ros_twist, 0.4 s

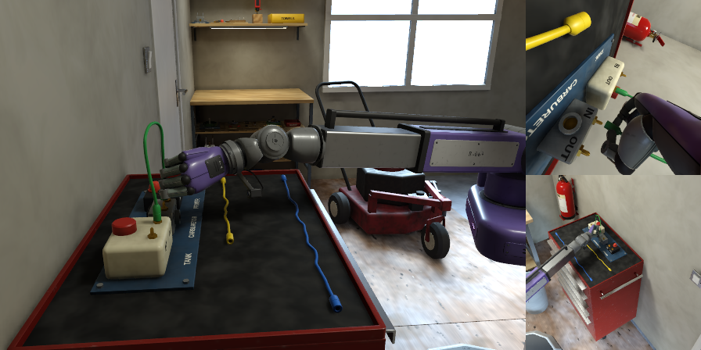R 758 575 89, 94 15 -30, -13 99 7, 0, tips 20 37 104, 19 57 103, 7 32 70, -8 28 64, -17 31 57. Camera 334 1229 363, 30 -90 -31, -95 -32 -1

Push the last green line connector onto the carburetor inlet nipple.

twist: {linear: {x: 0.000, y: -0.001, z: -0.016}, angular: {x: 0.00, y: 0.03, z: 0.00}}
gripper: {position: 0.000}
thumb: {thumb_x: 0.000, thumb_y: 0.003, thumb_z: -0.001}
index: {index_x: 0.000, index_y: -0.003, index_z: -0.001}
middle: {middle_x: 0.000, middle_y: 0.000, middle_z: 0.000}
ring: {ring_x: 0.000, ring_y: 0.000, ring_z: 0.000}
little: {little_x: 0.000, little_y: 0.000, little_z: 0.000}
